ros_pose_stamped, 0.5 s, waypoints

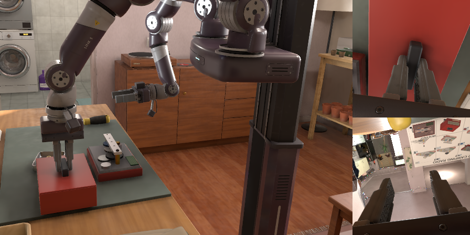R 404 -253 954, 97 25 -8, -25 97 0, 54. L 515 296 929, 1 0 -100, 96 26 1, 15. Base. Camera 352 1134 1331, -13 -94 -31, -99 12 4
right_pose: {position: {x: 0.4043, y: -0.2534, z: 0.9536}, orientation: {x: -0.091, y: 0.730, z: 0.086, w: 0.672}}
right_gripper: {position: 0.0541}
left_pose: {position: {x: 0.5151, y: 0.2959, z: 0.9289}, orientation: {x: 0.607, y: 0.795, z: 0.003, w: 0.006}}
left_gripper: {position: 0.0155}
base: {forward: 0.0000, left: 0.0000, turn_left: 0.000}

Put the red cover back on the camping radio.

right_pose: {position: {x: 0.4037, y: -0.2536, z: 0.9539}, orientation: {x: -0.091, y: 0.730, z: 0.086, w: 0.672}}
left_pose: {position: {x: 0.5066, y: 0.2849, z: 1.0017}, orientation: {x: 0.607, y: 0.795, z: 0.003, w: 0.005}}
left_gripper: {position: 0.0006}
